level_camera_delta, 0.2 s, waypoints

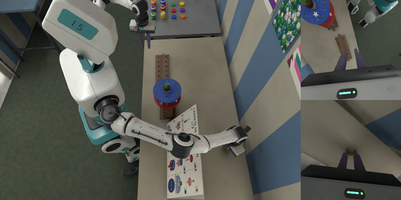R 321 1197 331, 0 100 0, 45 0 -89, 21. L -104 911 875, 0 100 0, -99 0 16, 30. Base. Camera 1226, -7 87 49, 100 8 0

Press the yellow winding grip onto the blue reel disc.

R500500500500500500489
